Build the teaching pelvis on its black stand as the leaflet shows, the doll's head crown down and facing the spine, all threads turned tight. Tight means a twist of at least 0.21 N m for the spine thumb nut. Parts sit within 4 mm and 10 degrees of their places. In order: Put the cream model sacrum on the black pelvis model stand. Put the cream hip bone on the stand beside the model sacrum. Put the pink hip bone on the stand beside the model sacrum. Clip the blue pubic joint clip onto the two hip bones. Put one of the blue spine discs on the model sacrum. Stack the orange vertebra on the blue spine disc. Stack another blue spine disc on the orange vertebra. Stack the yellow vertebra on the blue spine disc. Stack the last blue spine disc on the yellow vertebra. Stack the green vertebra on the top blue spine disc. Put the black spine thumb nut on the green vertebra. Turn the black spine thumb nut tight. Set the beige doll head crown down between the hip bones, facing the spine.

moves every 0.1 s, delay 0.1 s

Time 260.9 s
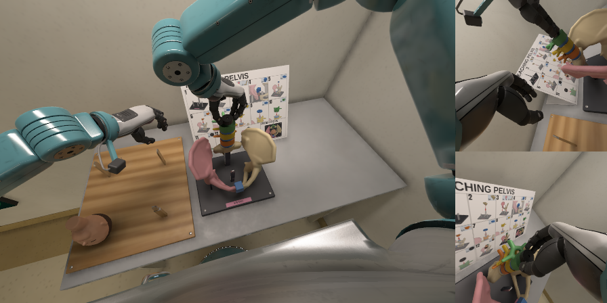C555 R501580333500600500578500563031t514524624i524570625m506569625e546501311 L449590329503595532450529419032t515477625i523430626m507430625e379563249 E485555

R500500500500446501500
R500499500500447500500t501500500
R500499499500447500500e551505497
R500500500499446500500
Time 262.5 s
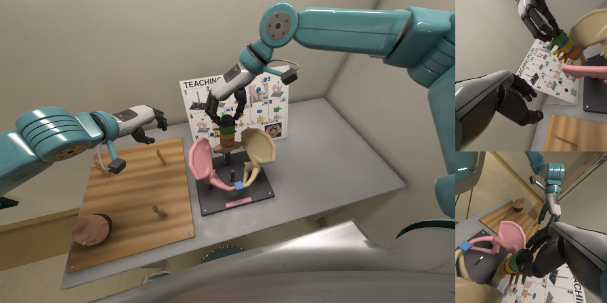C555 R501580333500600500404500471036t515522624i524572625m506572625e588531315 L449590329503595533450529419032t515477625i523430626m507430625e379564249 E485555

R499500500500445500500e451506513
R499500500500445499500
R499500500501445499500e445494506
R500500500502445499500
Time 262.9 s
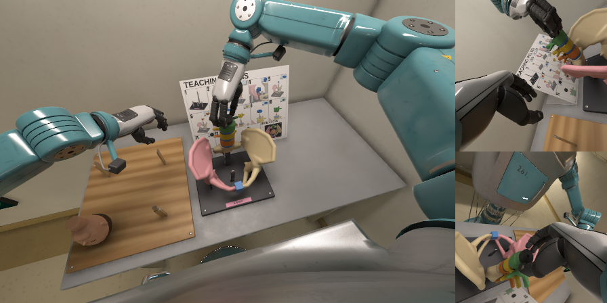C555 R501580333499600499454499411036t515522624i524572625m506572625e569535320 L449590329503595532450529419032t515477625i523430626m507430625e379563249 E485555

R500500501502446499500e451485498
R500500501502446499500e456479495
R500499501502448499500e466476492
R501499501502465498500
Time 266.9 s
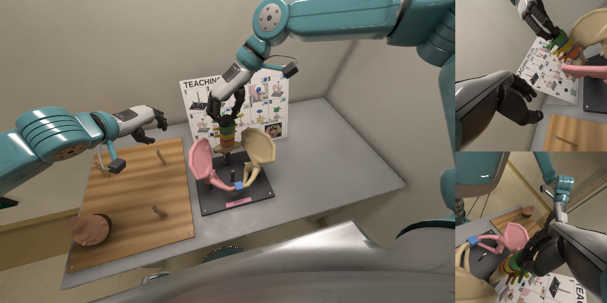C555 R501580333500600500406500465022t512528624i524565625m505564625e585519314 L449591329503595532450529419032t515477625i523430626m507430625e379563249 E485555

R499499499500533500500
R500499499500532500500e504472487
R500499499500530500500t512540481i496480492e499477490
R499499499500520500500
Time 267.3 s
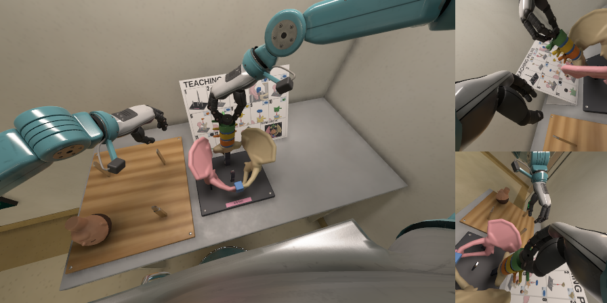C555 R501580333500600500401500512022t512528624i524565625m505565625e589509308 L449590329503595532450529419032t515477625i523430626m507430625e379563249 E485555

hold
hold
hold
R499499500501512499500e492485495
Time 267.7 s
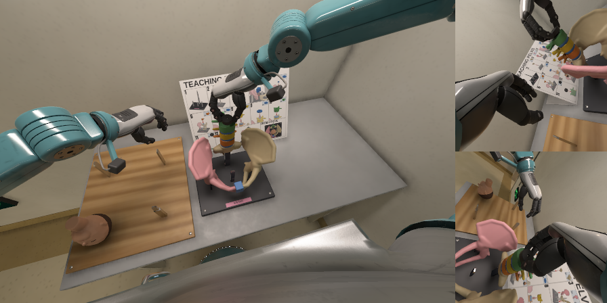C555 R501580333499600499404500529023t512528624i523565625m505565625e588505307 L449590329503595532450529419032t515477625i523430626m507430625e379563249 E485555

R499500499501524499500e489480494
R499500499500530499500e493492499
R499500499500532499500e497508506
R499500500501534500500
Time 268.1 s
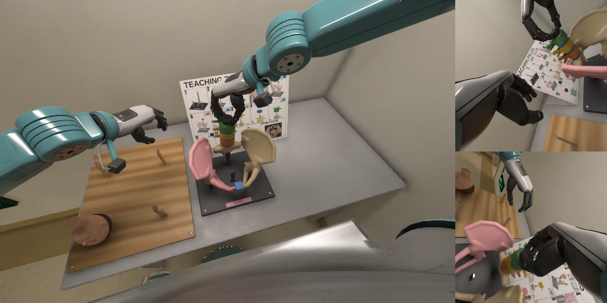C555 R501580333500600500416500554023t512528624i523565625m505565625e586501306 L449590329503595532450529419032t515477625i523430626m507430625e379563249 E485555

R499499500501534500500
R499499500501524500500t514540481i498479492
R499499500501511499500
hold
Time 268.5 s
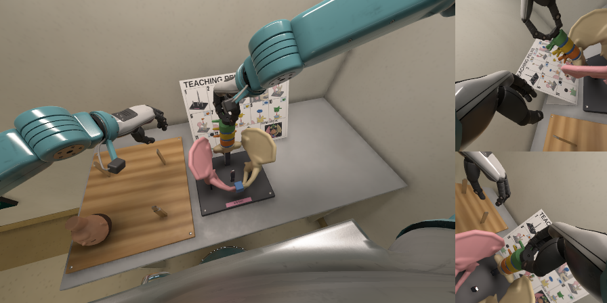C555 R501580333499600500447500585023t513528624i523565625m505566625e582502308 L449590329503595532450529419032t515477625i523430626m507430625e379563249 E485555

hold
R500499501500514500500
R500500501500528500500
R500500501500534500500
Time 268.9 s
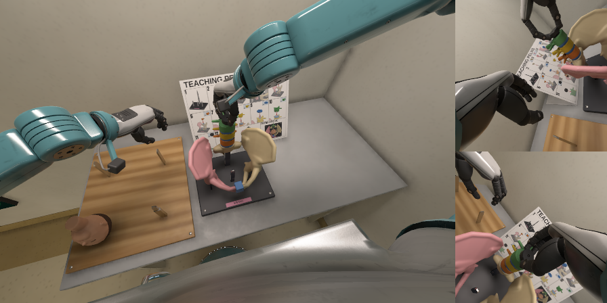C555 R501580333500600500455500589022t515528624i524565625m505566625e579502309 L449590329503595532450529419032t515477625i523430626m507430625e379563249 E485555

R500500501500534500500
R500500501500534500500e465493501
R500499500500532499500
R500499500500520499500
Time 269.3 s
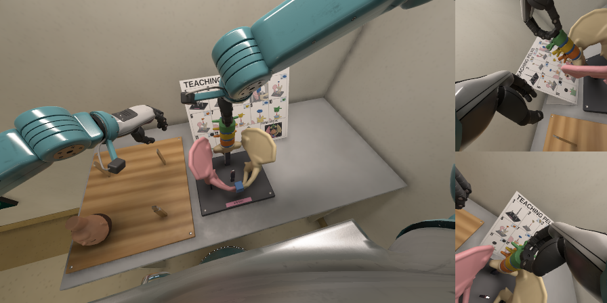C555 R501580333500600500496500600022t515528624i524564625m505566625e567499310 L449590329503595532450529419032t515477625i523430626m507430625e379563249 E485555

R501500500500508500500
hold
hold
R501499500500507500500
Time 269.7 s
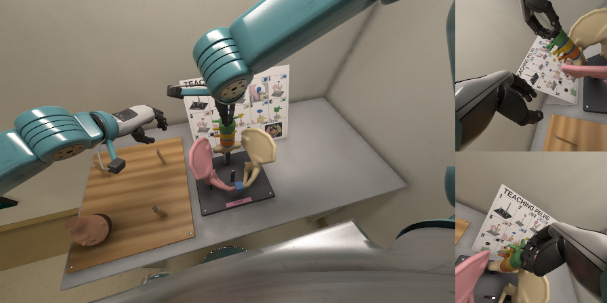C555 R501580333500600500519500598022t513528624i525564625m506566625e561499310 L449590329503595532450529419032t515477625i523430626m507430625e379563249 E485555

R501499500500513500500
R501500500500515500500
R501500500500515500500
R501499500500515500500
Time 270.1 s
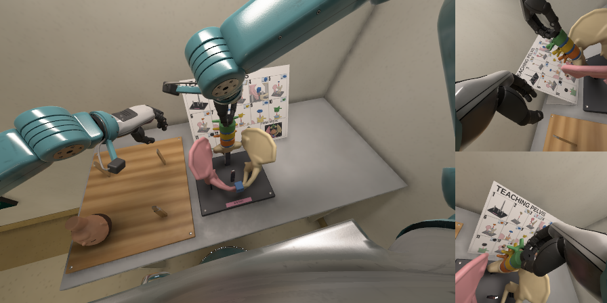C555 R501580333500600500532500595022t513528624i525564625m506566625e558499311 L449590329503595532450529419032t515477625i523430626m507430625e379563249 E485555

R501499500500516500500t514539481i496480492m500480491
R501500500500516500500
R501500500500515500500
R501499500499515500500e491509504
